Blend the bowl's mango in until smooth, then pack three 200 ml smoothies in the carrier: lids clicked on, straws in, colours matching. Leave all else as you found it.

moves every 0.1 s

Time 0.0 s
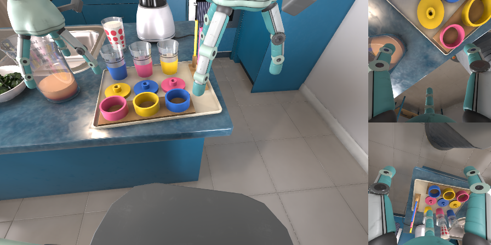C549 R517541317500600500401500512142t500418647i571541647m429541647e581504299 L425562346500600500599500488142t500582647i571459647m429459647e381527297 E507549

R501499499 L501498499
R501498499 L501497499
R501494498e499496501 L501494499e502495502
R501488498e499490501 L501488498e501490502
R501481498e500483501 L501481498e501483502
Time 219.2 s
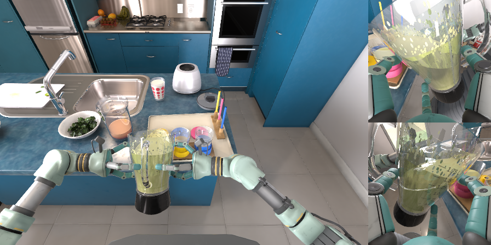C543 R485630335403516519525568569118t500426646i553545645m457539646e589629272 L460630335598517513521431431120t500575646i548452645m455459646e389622258 E500543

R488493496 L515492497
hold
hold
hold
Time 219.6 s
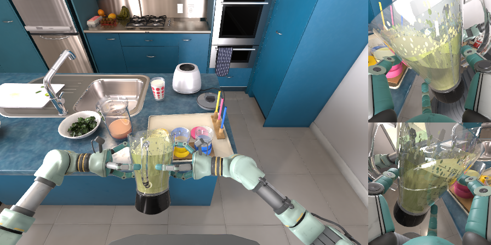C543 R485630335403516519525568569118t500426646i553545645m457539646e589629272 L460630335598516513521431430120t500575646i548452645m455460646e389622257 E500543

hold
hold
hold
hold
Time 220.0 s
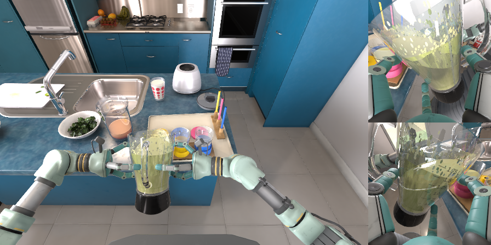C543 R485630335403516519525568569118t500426646i553545645m457539646e589629272 L460630335598516513521431430120t500575646i548452645m455460646e389622257 E500543

R491493497 L518492498
R495493497 L522492498
R503493498 L530492498
R511493498e503499500 L538492499
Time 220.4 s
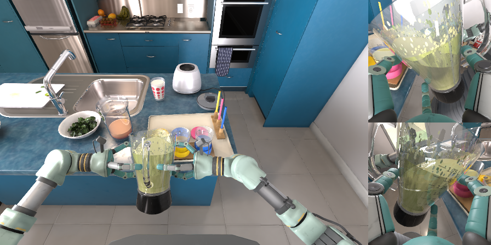C543 R487630336403516519525568569118t500426646i553545645m457539646e591629271 L461630336598516513521431430120t500575646i548452645m455460646e390622258 E500543

R518493498e507497499 L545491499
R522493499 L549491500
R524493499 L551491500
R525493499 L552491500
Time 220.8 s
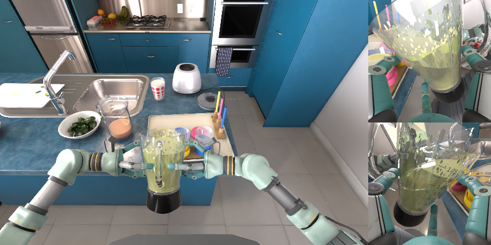C543 R496630336403516519525568569118t500426646i553545645m457539646e596628269 L470630336598516513521431430120t500575646i548452645m455460646e394625260 E500543

R524493499 L550492500
R521493499 L547492499
R514493498 L541492499
R506492497498499502500 L533491498499501498500
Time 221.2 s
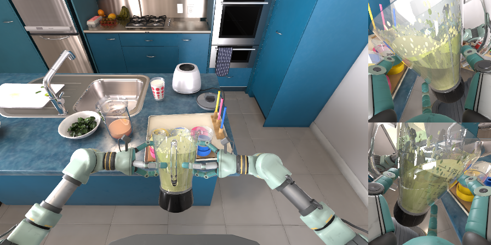C543 R506630337403517519525568569118t500426646i553545645m457539646e601625266 L480630337598516513521431430120t500576646i548452645m455460646e399627263 E500543

R498491496495499502500 L525489497496501498500
R492489495491499502500 L519487496492501498500
R489487495488499502500 L515485496489501498500
R487485495486499502500 L514484496487501498500
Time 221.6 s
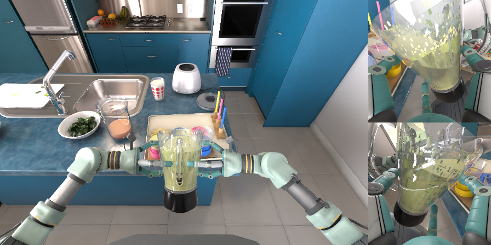C543 R509629337403517518525572565119t500426646i553545645m457539646e604623266 L483629337598517512521428434120t500576646i548452645m455460646e400627264 E500543

R487485495486498502500 L514484496486501498500
R487484496486498502500 L514483496486501498500e503495513
R487484496486499502500 L514483496486501498500
R487484496486499502500 L513483496487501497500
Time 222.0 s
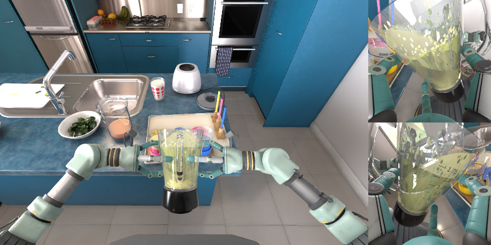C543 R509626337403520516525580555119t500426646i553545645m457540646e606620269 L483627337598519510521420444120t500576646i548452645m455460646e398624266 E500543

R486486496489499502500 L513485497490501497500
R486488496492499502500 L513487497493501497500
L513489497495501498500
R487491496496499502500
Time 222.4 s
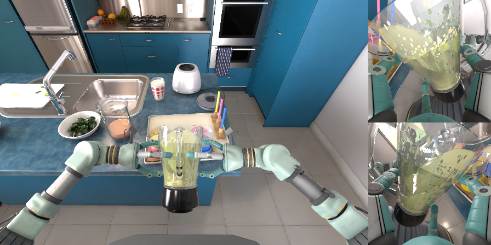C543 R509625337403521514525584548119t500426646i554545645m457540645e608618271 L483625337598519508520415451120t500576646i548452645m455459645e397623268 E500543

hold
R487492496497499502500 L514490496
R487492496 L514491496497501498500
R487492496497499502500
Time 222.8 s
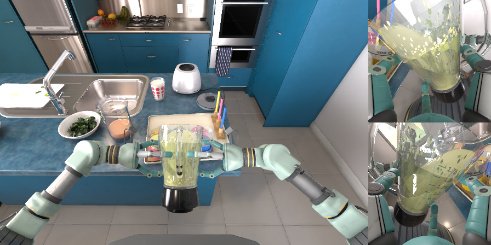C543 R509624337403521514525585547119t500426646i554545645m457540645e608617271 L483625337598519508521415452120t500575646i548452645m455459645e396622268 E500543

L513491497
R486491497497499502500 L513491497
R486491497497499502500 L513490497497500497500
hold
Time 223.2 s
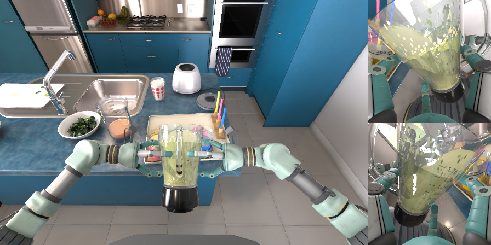C543 R509624337403521514525585546119t500426646i554545645m457540645e608617272 L483625337598519508521414453120t500575646i548452645m455459645e396622268 E500543

R487491496497499502500
R487492496497499502500 L514491497498501498500
R487492496497499502500 L514491497497501498500
R487492496497499502500
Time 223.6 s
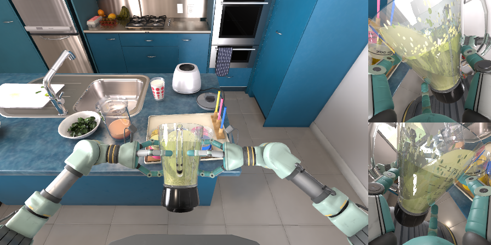C543 R509624337403522514526586545119t500426646i554545645m457540645e608616272 L483624337598519508521413455120t500575646i549453645m456459645e396622269 E500543

R486492496496499502500 L513491497
R486493496497499502500
R486495495501499502500 L513494496502501498500
R487499495506499502500 L513497496506501498500
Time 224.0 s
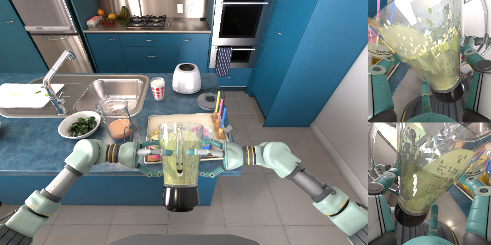C543 R509623337403522513526586544119t500426646i554545645m458541645e608616273 L483624337598519508521413455120t500575646i549453645m456459645e396622269 E500543

R487502494510499502500 L513500495510501498500
R487504495513498502500 L513502495513501498500
R487503495513498502500 L513501496513501498500
R487502496511498502500 L513500497511501497500
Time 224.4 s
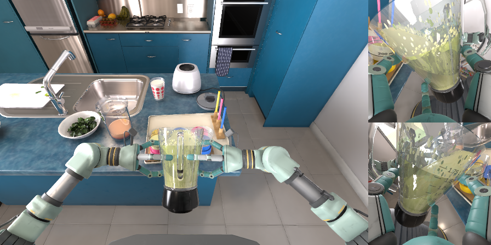C543 R509626337403520516526580554120t500425646i554545645m457541645e607619270 L483627337598519510521419445120t500575646i549453645m456459645e397624266 E500543

R487500496508498503500 L513498497508502497500
L513497497505502497500
R487496496502498503500
L513493497
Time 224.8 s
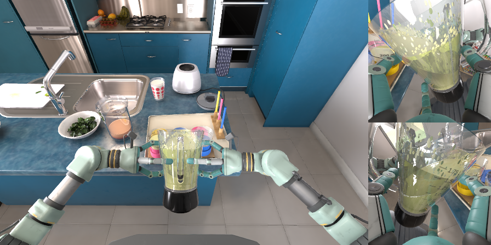C543 R509628337403519518526575561120t500425646i554545645m457541645e605621268 L484628337598518512521424438120t500575646i549453645m456459645e399626265 E500543

hold
hold
hold
hold
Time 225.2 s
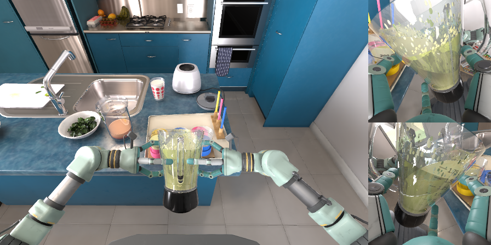C543 R509628337403519518526575561120t500425646i554545645m457541645e605622268 L484628337598518512521425438120t500575646i549453645m456459645e399626265 E500543

hold
hold
hold
hold
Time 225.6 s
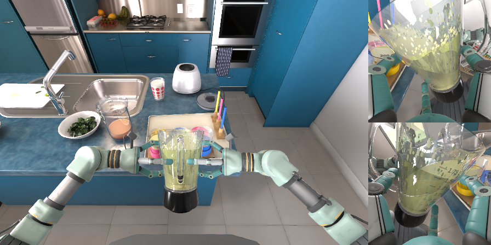C543 R509628337403519518526575561120t500425646i554545645m457541645e605622268 L484628337598518512521425438120t500575646i549453645m456459645e399626265 E500543

hold
hold
hold
hold
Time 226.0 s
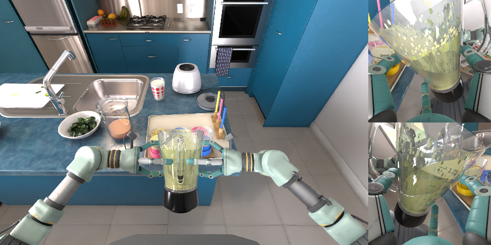C543 R509628337403519518526575561120t500425646i554545645m457541645e605622268 L484628337598518512521425438120t500575646i549453645m456459645e399626265 E500543

R487491496495498502500 L513489497495502497500
R487488496492498502500 L513487496492502497500
R487486496488498502500 L513485497489501497500
R487485496487498503500 L513484497487501497500
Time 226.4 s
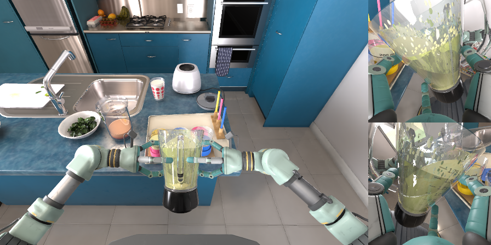C543 R509627337404520517526578557120t500425646i554545645m457541645e606620269 L484627337598518511521422442120t500575646i549453645m456459645e398625266 E500543

R487484496486498503500 L513483497486501497500
R487484496487498503500 L512483497487502497500
R487486496490498503500 L512485497490502497500
R487489495493498503500 L513488497493502497500
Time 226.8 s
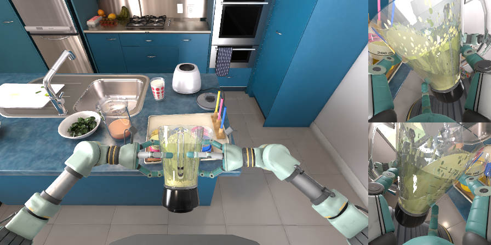C543 R509625337404522515526584548121t500425646i554545645m457542645e608617272 L484625337598520509522416450120t500575646i549453645m456459645e396622268 E500543

L513490497
hold
R487492495
hold
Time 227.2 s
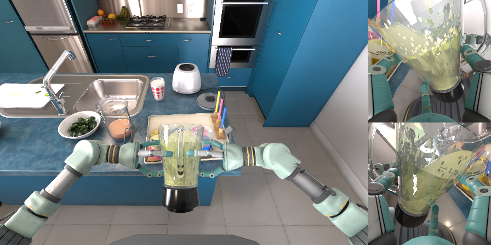C543 R509624337404522514526585545121t500425646i554545645m457542645e609616272 L484625337598520508522414453120t500575646i549453645m456459645e396622269 E500543

R487495495501498503500e487509504 L512494496501501497500
R487498495505498503500 L512496496504501497500
R487501495509498503500 L512499496508501497500
R487502495511498503500 L512500496511502497500
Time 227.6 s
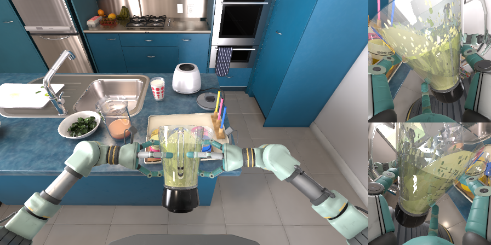C543 R509625337404521515526583549121t500425646i554545645m457542645e608618271 L484625337598520509522416450120t500575646i549453645m456459645e396622267 E500543

R487502495511498503500 L513500497511502497500
R488501495509498502500 L513499497509502497500e518512500
R488499496507498502500 L513497497506502497500
L513496497504502497500
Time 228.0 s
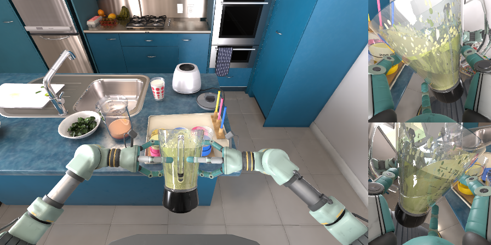C543 R509627337404520518526577558121t500425646i554545645m457542645e606621268 L484628337598519511522423440120t500575646i549453645m456459645e398625266 E500543

R487496496502497503500
hold
hold
hold
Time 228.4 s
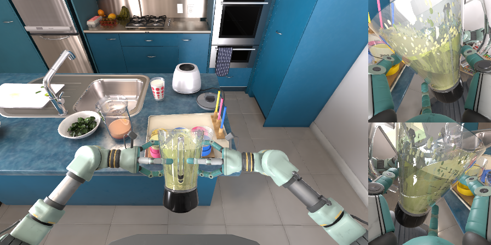C543 R509628337403519518526575560121t500425646i554545645m457542645e605622268 L484628337598519512522424438120t500575646i549453645m456459645e399626265 E500543

hold
hold
hold
hold
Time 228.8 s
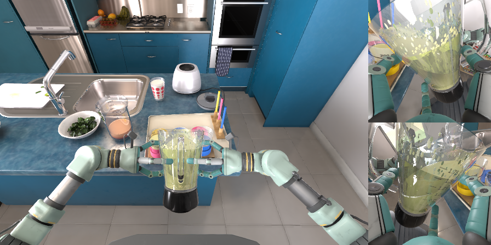C543 R509628337403519518526575560121t500425646i554545645m457542645e605622268 L484628337598519512522425438120t500575646i549453645m456459645e399626265 E500543

hold
hold
hold
hold
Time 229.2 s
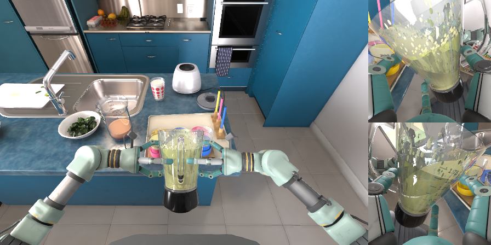C543 R509628337403519518526575560121t500425646i554545645m457542645e605622268 L484628337598519512522425438120t500575646i549453645m456459645e399626265 E500543

hold
hold
R490493496 L516492497
R494493496 L520492497
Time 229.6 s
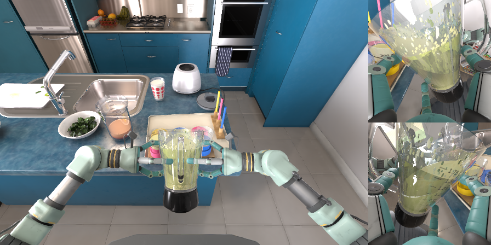C543 R509628337403519518526575560121t500425646i554545645m457542645e605622268 L484628337598519512522425438120t500576646i549453645m456459645e399626265 E500543

R502493497 L528491498
R510493497 L536491498
R517493498 L544492499
R521493498 L548492499
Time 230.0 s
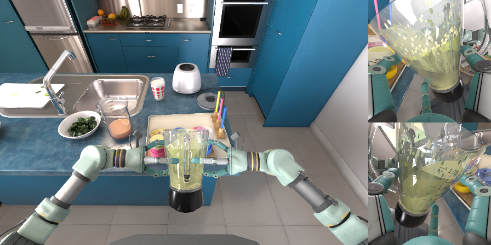C543 R514627338403519518526575560121t500425646i554545645m457542645e608620266 L489628338598518512522424438120t500576646i549453645m456459645e402627267 E500543

R523493498 L551492499
R523493498 L550492499
R522493498 L549491499
R519493498 L546491499
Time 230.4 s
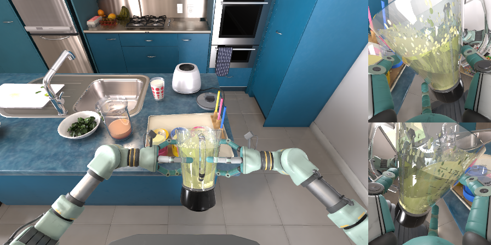C543 R525627338404519518526575560121t500425646i554546645m457543645e612617264 L500628339598518512522424438120t500576646i549453645m455459645e408629270 E500543

R512493498 L540491499
R505493497 L532491498e527505511
R497491496496497503500 L524489497495501497500e520502511
R491489496492497503500 L518487496492501496500
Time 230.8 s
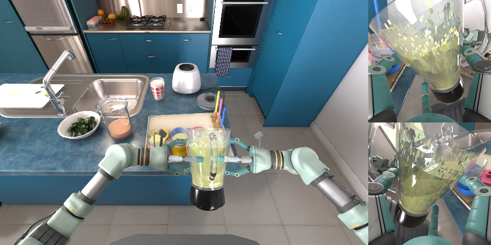C543 R532627339404519518526576560121t500425646i554546645m457543645e615615262 L507628339598519512522424438120t500576646i549453645m455459645e413630272 E500543

R487486496489497503500 L514485496488501496500
R485485496487498503500 L512483497487502496500
R485484496487498503500 L512483497486502497500
R485484496487498503500 L512482498486502497500
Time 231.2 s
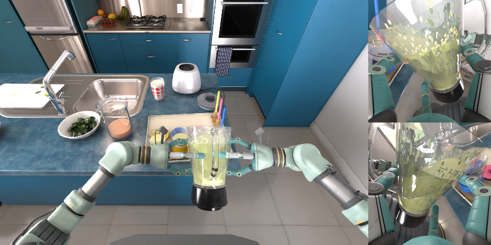C543 R533626339404521516527581553121t500425646i554546645m457543645e617612264 L507627339598519510522419446120t500576646i549453645m455459645e412628274 E500543

R485484497487498503500 L513482498486501497500
R485484497487498503500 L512483498487501496500
R485486497490497503500 L512484498489501496500
R485488496493497503500
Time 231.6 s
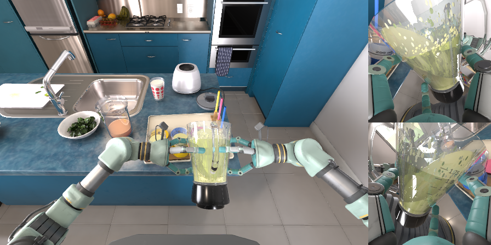C543 R533623339404523514527587541122t500425646i554546645m457543645e619609266 L507624339598520508522412457120t500576646i549453645m456459645e411626277 E500543

R485491496495497504500
R485492496 L512490497496501497500
R485492496497498504500 L512490497
hold
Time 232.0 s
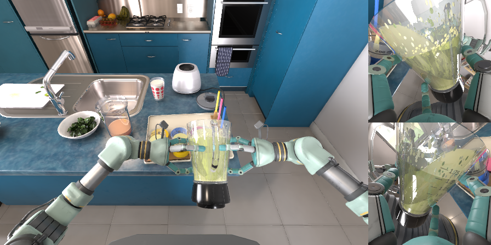C543 R533622340404524513527588538122t500425646i554546645m458544645e619608267 L508623340598521507522411460120t500576646i549453645m456459645e410625278 E500543

R485492495497498503500 L512490497497501496500
R485492495
R485492496 L512490497496501496500
R485492496
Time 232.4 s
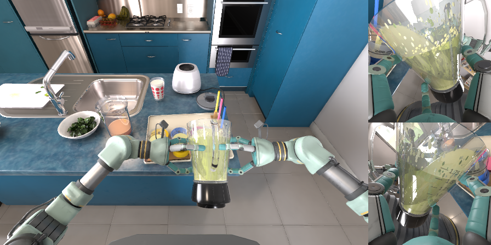C543 R533622340404524513527589537122t500425646i554546645m458544645e619607268 L508623340598521507522411461120t500576646i549453645m456459645e410625278 E500543

R485492496497497504500 L512490497
L512490497497501496500
R485492496497498504500 L512490497496501496500
hold
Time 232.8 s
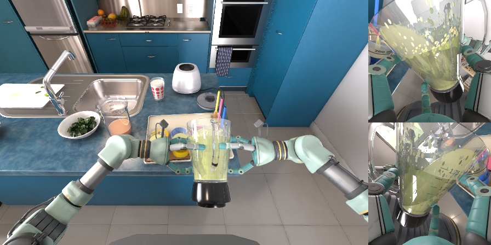C543 R533621340404524512527589536122t500426646i555546645m458544645e619607268 L508622340598521507522410462120t500576646i550453645m456459645e410625279 E500543

R485492495497498503500 L512490497
L512490496497501496500
hold
R485493496497497504500 L512490497497501497500
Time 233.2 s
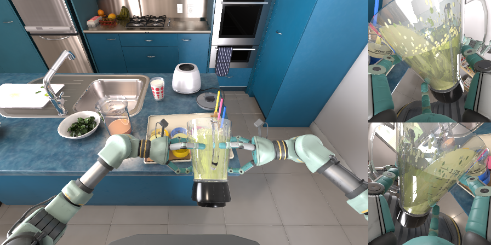C543 R533621340404524512527590535122t500426646i555546645m458544645e620607268 L508622340598521506521409464120t500576646i550453645m456459645e410624279 E500543

R485493496 L512490497497501497500
hold
R485496495501498503500 L512493496501501496500
R485499493506498503500 L512497495505501496500
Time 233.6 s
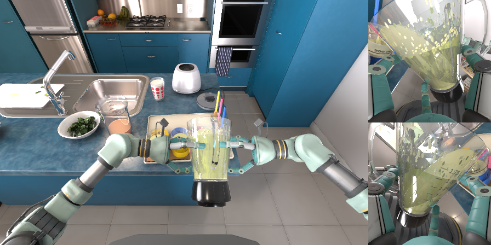C543 R533621340404524512527590534122t500426646i555546645m458544645e620606268 L508622340598521506522409464120t500576646i550453645m456459645e410624279 E500543

R485503492511498503500 L512500494510501496500
R485505492513497503500 L512502493513502496500
R485505493513497503500 L512502494513502496500
R485503494511497503500 L512501495511501497500
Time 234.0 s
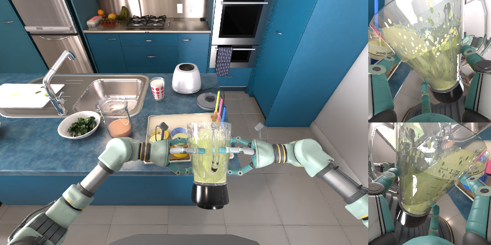C543 R533624339404523514527585545122t500425646i555546645m458544645e618610266 L508624339598520508521415453120t500576646i550453645m456459645e411627276 E500543

R485501495508498503500 L512499496507501497500
R485499495505498503500 L512496496505501497500
R485497496503498503500
hold
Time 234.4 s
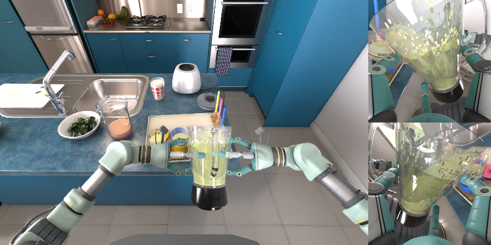C543 R533625339404521516527581552122t500425646i555546645m458544645e617612264 L508626339598519510522419446120t500576646i550454645m456459645e412628275 E500543

hold
hold
hold
hold
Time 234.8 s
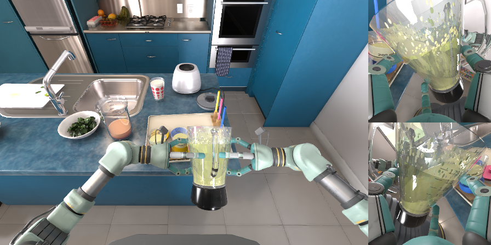C543 R533626339404521516527580553122t500425646i555546645m458544645e617612264 L508626339598519510522419445120t500576646i550454645m456459645e412628274 E500543

hold
hold
hold
hold
